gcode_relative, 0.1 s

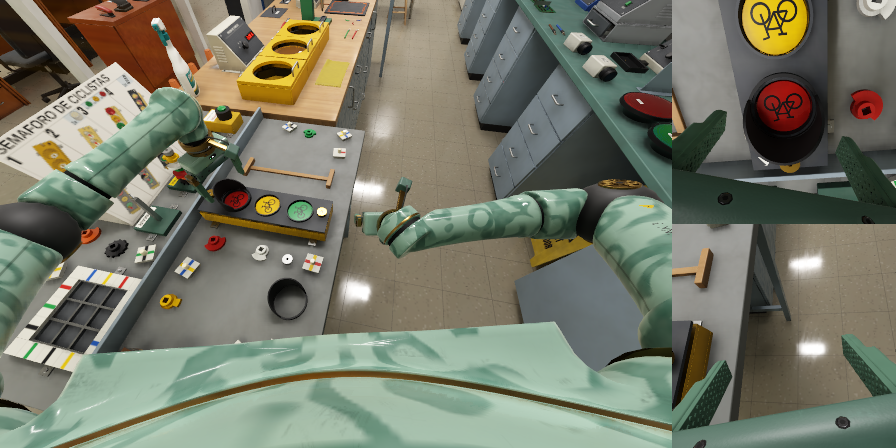R 427 -139 98, 65 -2 -76, -5 -100 -2, 107. L 545 272 130, 2 -1 -100, -83 56 -2, 106. Base. Camera 108 -4 590, 53 -3 -85, -6 -100 0

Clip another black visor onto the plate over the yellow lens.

T2 G91 G1 X-3.0 Y-3.8 Z4.4 A0.0 B-1.6 C-7.6 S106.0
